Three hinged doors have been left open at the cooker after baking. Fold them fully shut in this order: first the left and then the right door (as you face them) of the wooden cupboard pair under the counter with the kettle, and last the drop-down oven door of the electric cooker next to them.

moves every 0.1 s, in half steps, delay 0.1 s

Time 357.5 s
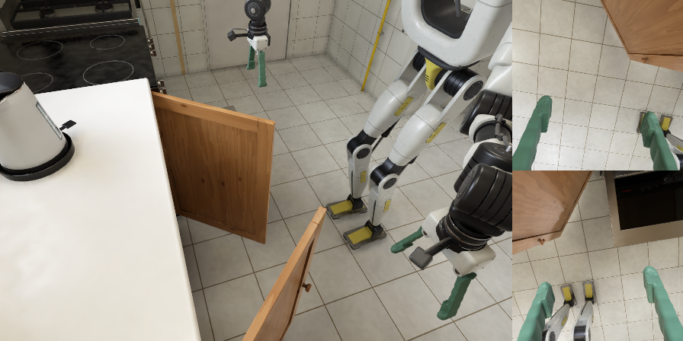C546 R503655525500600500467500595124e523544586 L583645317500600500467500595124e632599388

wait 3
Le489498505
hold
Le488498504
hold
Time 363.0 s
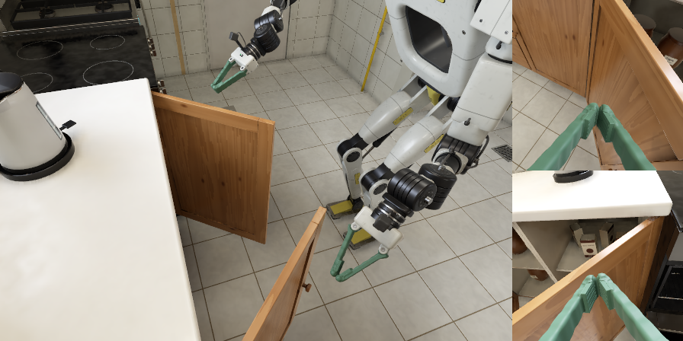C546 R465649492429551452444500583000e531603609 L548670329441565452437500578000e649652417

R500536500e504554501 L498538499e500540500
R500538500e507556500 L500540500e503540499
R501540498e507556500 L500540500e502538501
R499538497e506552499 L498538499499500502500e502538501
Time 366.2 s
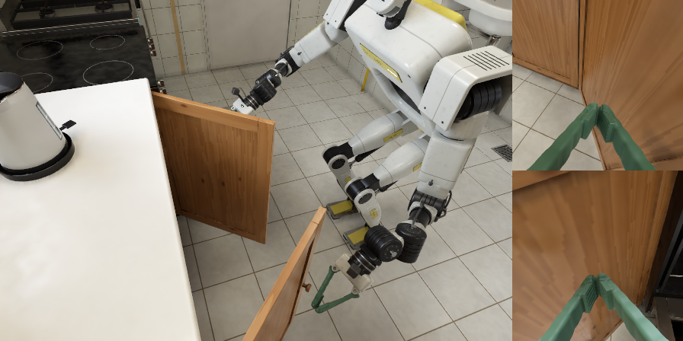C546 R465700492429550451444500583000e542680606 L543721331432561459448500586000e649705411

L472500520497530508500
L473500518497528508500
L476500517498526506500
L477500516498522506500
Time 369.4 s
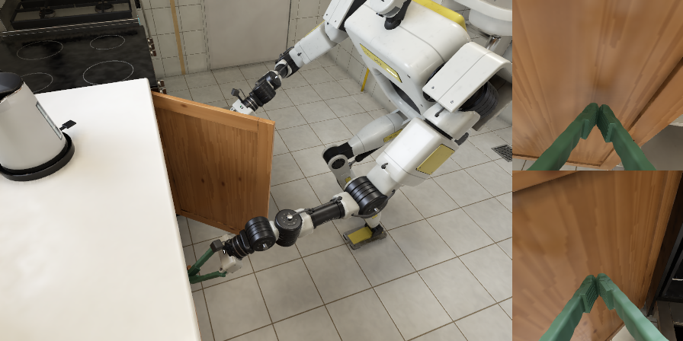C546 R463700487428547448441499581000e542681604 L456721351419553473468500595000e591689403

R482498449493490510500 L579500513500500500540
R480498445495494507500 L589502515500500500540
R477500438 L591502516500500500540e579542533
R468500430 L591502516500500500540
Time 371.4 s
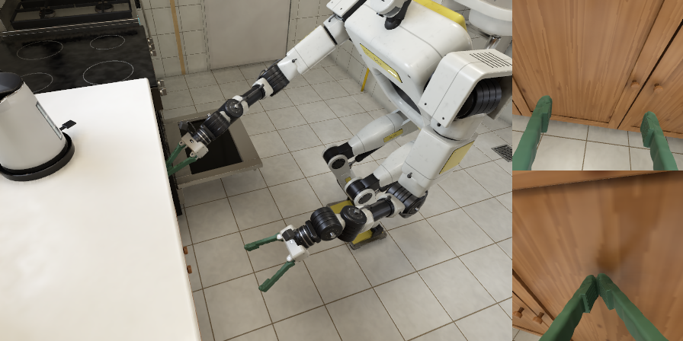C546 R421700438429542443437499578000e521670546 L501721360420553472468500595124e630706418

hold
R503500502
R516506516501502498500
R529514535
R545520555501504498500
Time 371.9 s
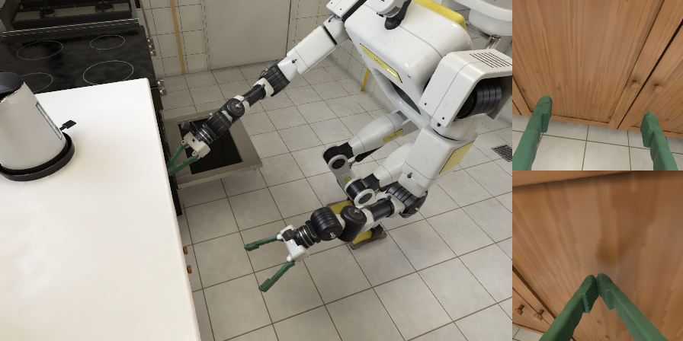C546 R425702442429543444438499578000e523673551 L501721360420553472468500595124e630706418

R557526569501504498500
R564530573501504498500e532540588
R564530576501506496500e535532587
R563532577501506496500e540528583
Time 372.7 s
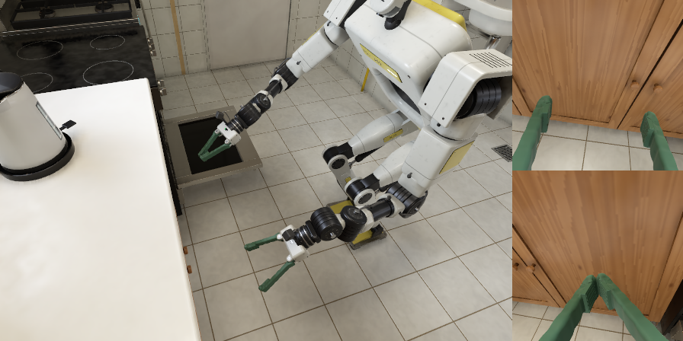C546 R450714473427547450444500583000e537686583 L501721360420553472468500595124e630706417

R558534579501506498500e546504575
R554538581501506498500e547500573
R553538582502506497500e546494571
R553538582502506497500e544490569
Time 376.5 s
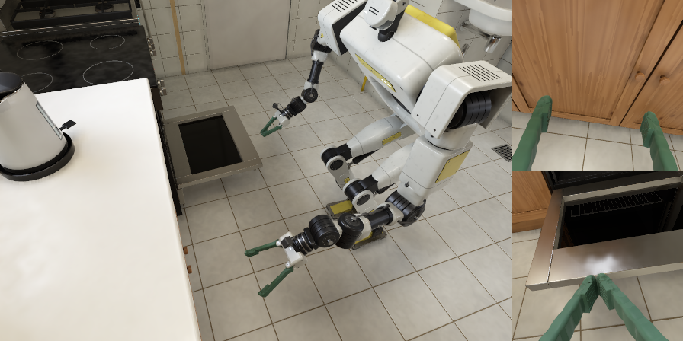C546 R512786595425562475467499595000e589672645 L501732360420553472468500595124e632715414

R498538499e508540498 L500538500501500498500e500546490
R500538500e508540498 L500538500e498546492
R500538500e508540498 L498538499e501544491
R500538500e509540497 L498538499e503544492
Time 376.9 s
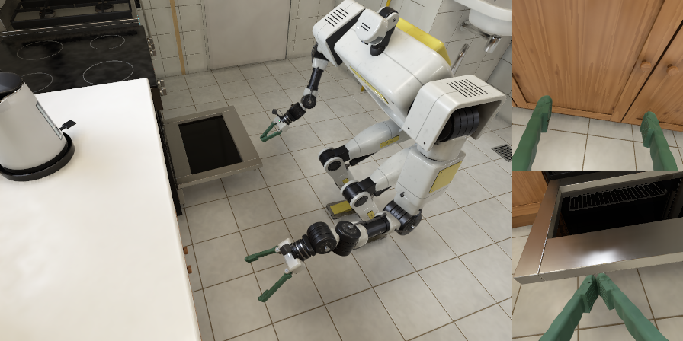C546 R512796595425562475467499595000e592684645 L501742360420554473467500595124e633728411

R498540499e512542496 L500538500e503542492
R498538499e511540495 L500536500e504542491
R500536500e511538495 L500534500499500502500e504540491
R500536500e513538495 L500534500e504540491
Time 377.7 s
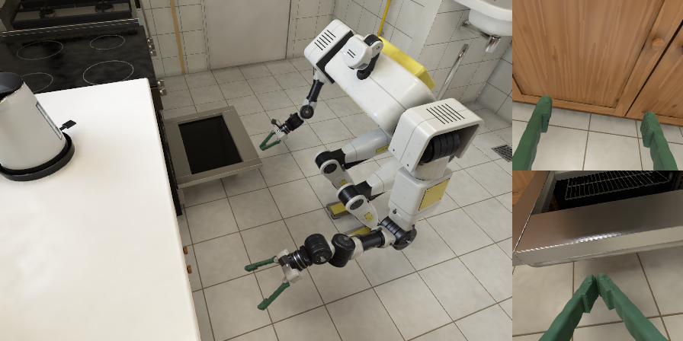C546 R512812595425561475468499595000e599700642 L501758360420553472467500595124e634745407

hold
R500502500
hold
hold
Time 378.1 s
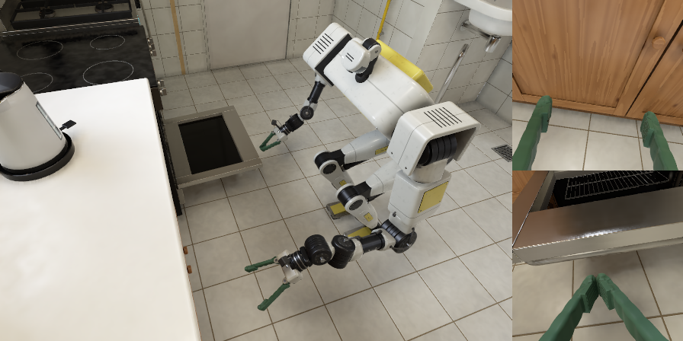C546 R512813595425561475468499595000e600701642 L501758360420553472467500595124e634745406

R489520498497500505500
R477544494495500511500 L500502500
R466562489494500515500
R455570484495500518500
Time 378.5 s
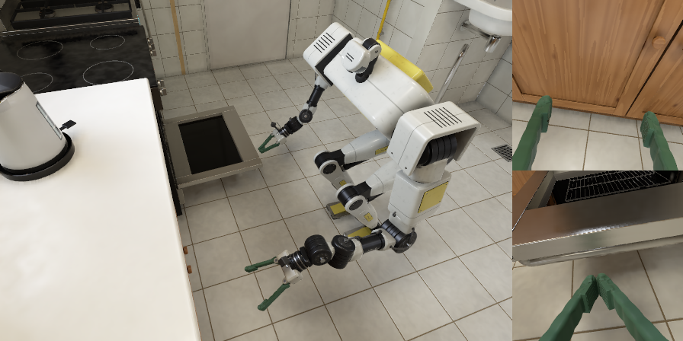C546 R509817594422557473467500595000e601707637 L501758360420553472467500595124e634745406

R448568481494500515500
R443560480495500511500
R442548482
R445538481
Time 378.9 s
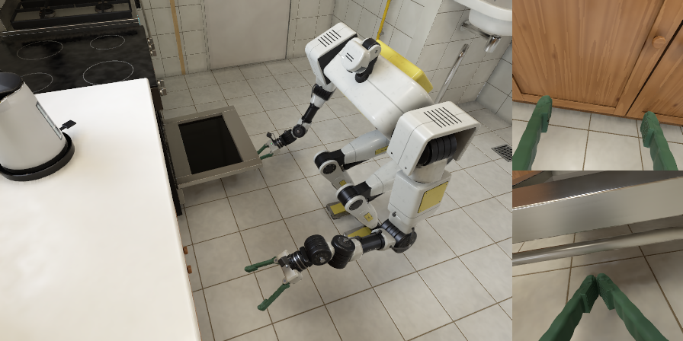C546 R496833589416545470467501594000e593729616 L501758360420553472467500595124e634745407

R448522484
R454506483
R464486489
R476472493
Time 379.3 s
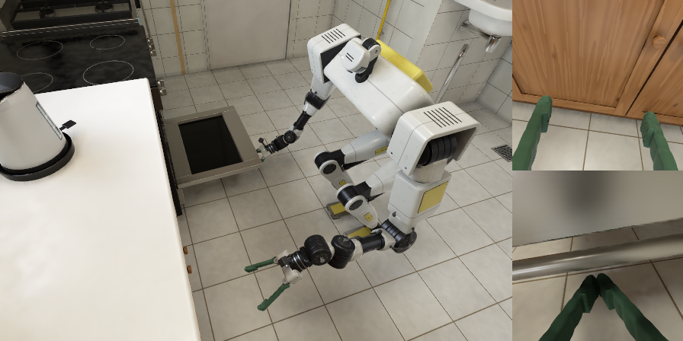C546 R485837585416545470467501594000e586732613 L501758360420553472467500595124e634745407

R483464496
R491462496
R495460497
R494448498
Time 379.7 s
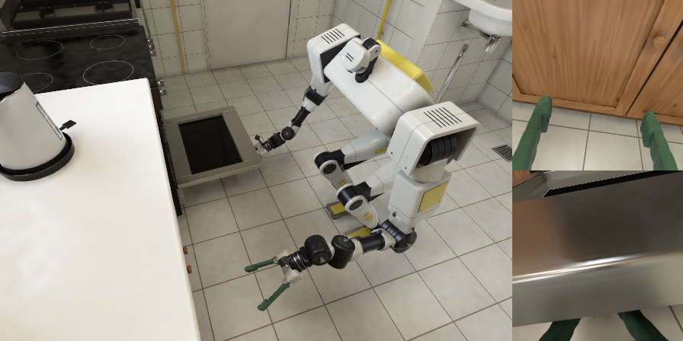C546 R483831585417547471467500594000e587728618 L501758360420553472467500595124e634745407

R491422499e510460548
R493406500e511446561
R496384499e507438571
R493374500e505432571 L501500498502500501500
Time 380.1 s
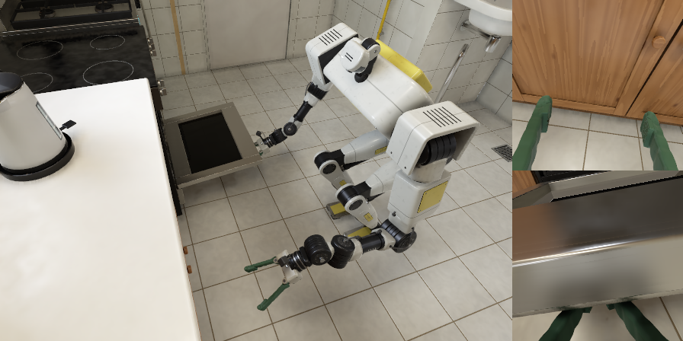C546 R484819585416546471468500595000e591719628 L501758360420553472468500595124e634745407

R486376495e492432565
R480380494500498500500e478434557
R472378491e468432553
R466376489e464432548
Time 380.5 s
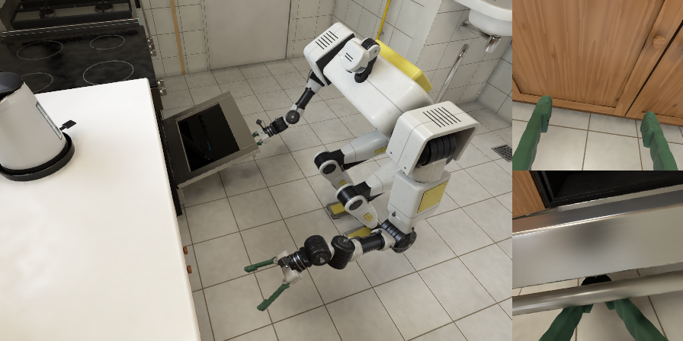C546 R483797584415545472468500595000e591706640 L501758360420553473468500595124e634745406

R460378487e455432544
R453380484e445434537
R445382481e434420542
R439384480
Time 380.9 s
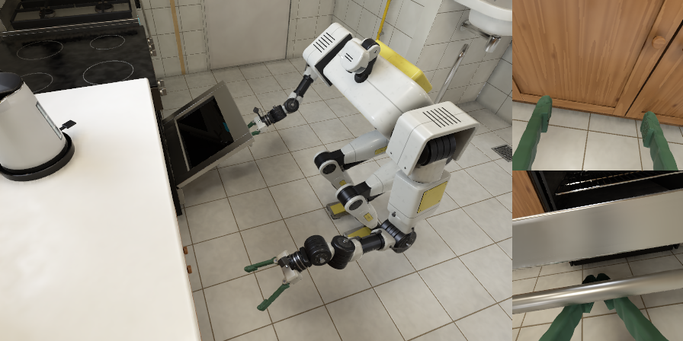C546 R478778583415545472469500595000e588697646 L501758360420553473468500595124e634745406

R433390478
R424394477
R416400474
R407420473
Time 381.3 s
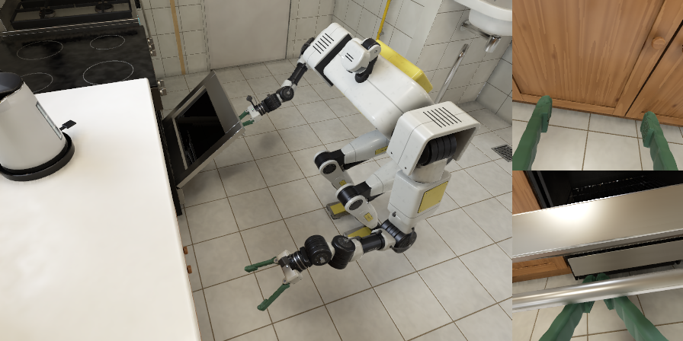C546 R467756579415545471468500595000e574682652 L501758360420553473467500595124e634745406

R410410472
R413406474
R412410473e433466495
R417428477e457512485
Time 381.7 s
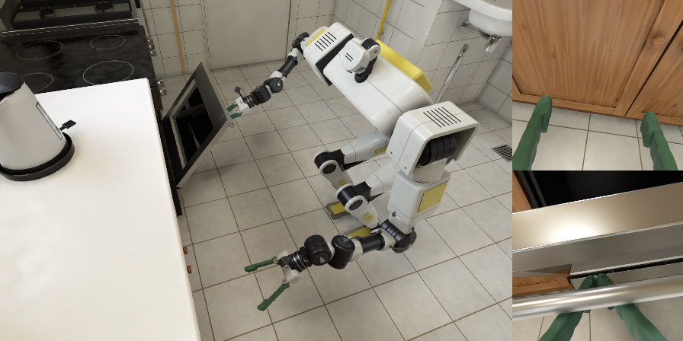C546 R451741573415543471468500595000e563679651 L501758360420553472467500595124e634745406

R418438478e462556467
R418446478e455564459
R414464477e441560452
R417454477e430560442
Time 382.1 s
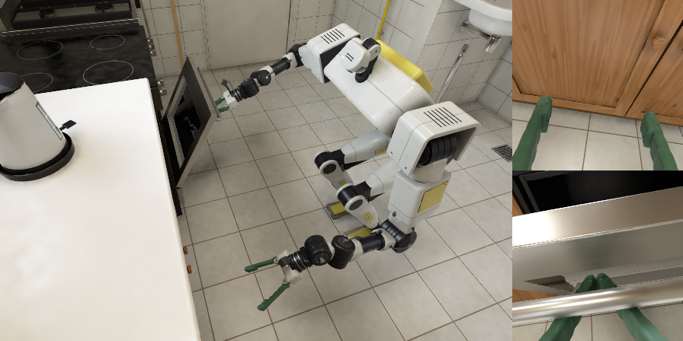C546 R436731568415543471468500595000e558695642 L501758360420553472467500595124e634745407

R418450475e424560431
R404450470
R404456470
R410464472
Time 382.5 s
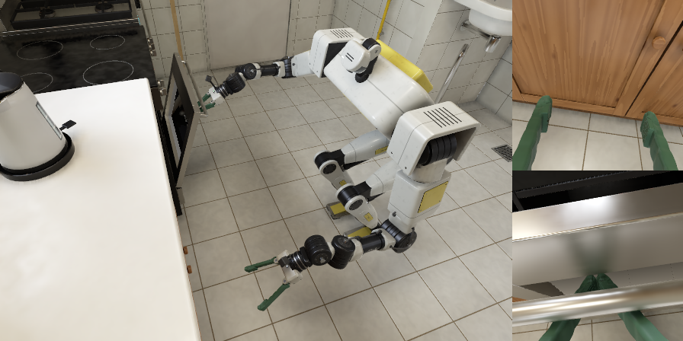C546 R420724563417548471467500594000e542703630 L501758360420553472467500595124e634745407

R416470474
R425476478
R436480480
R447484485
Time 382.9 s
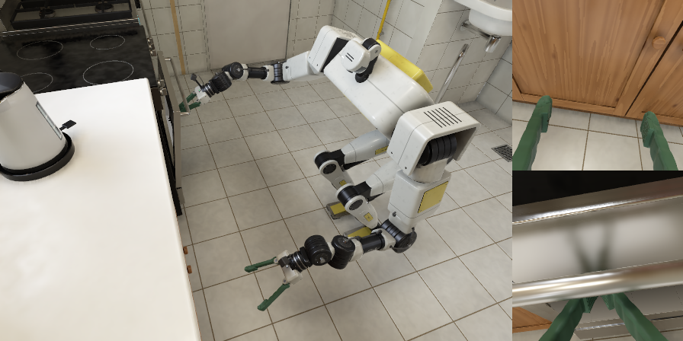C546 R407721558417547471467499594000e533704622 L501758360420553472467500595124e634745407

R456484487
R465486491
R471488492
R476488496
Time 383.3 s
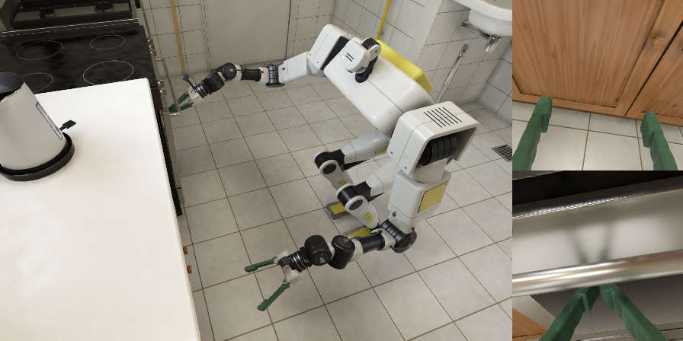C546 R399720555417547471467499594000e527705616 L501758360420553473467500595124e634745407

R479490495
R481490496
R482490498
R484490499
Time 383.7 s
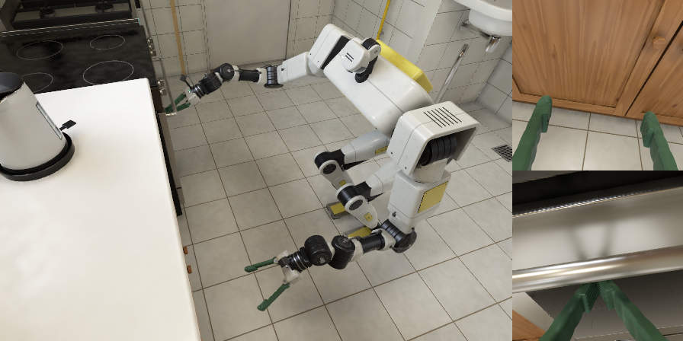C546 R396719554416546471467499594000e525705614 L501758360420553473467500595124e634745407

R482490498
hold
hold
R502504504497502501540
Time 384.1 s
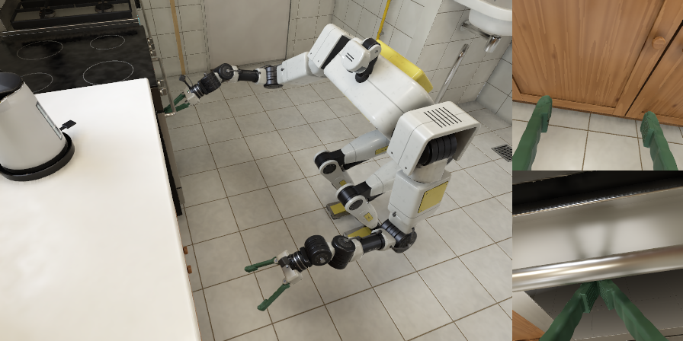C546 R396719554416546471467499594000e525705614 L501758360420553473468500595124e634745407

R526504511497502501540
R563508521500500500540
R588504531500500500540
R597504532500500500540
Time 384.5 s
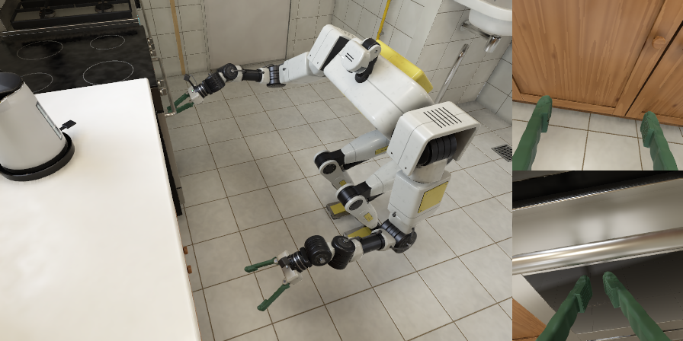C546 R403720557416545471468500595024e531705619 L501758360420553473468500595124e634745406

R597504532500500500540e575462578
R591504531501500498540
R584502526501498498540e570484546
R569504523498498499540e567506526
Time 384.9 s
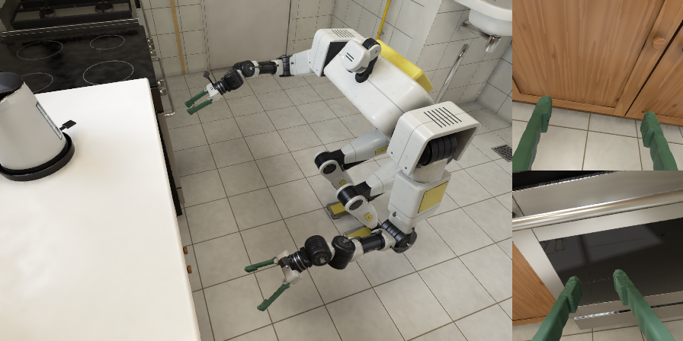C546 R426719565416545471468499595046e551699637 L501758360419553473468500595124e634745406

R554506520498500499540e554502520
R533504513500500500540
R513502506501500498540
R502502501501500498536
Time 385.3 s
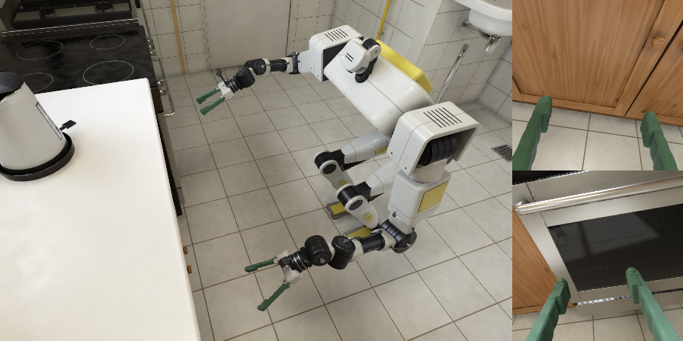C546 R436720568416545470467500594088e559699640 L501758360420553473468500595124e634745406

hold
R500502500
hold
hold
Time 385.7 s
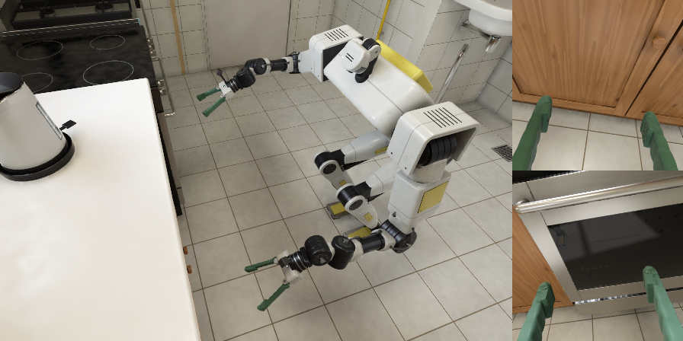C546 R436720568416546471467500594124e559699641 L501758360420553473468500595124e634745406

hold
hold
hold
hold
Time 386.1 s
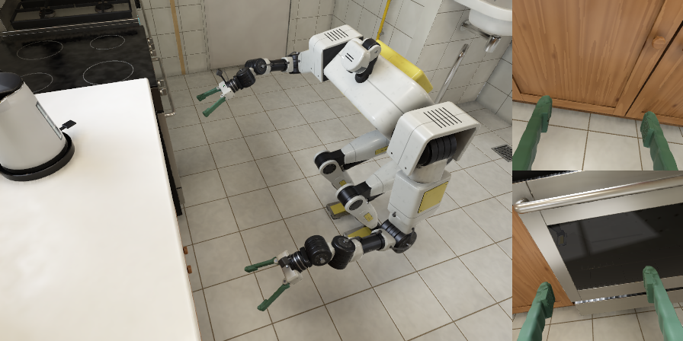C546 R436720568416546471467500594124e559699641 L501758360420553473468500595124e634745406

hold
hold
hold
hold
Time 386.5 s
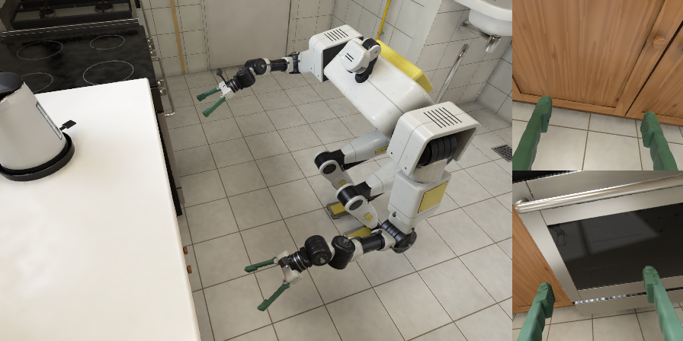C546 R436720568416546471467500594124e559699641 L501758360420553473468500595124e634745406

done
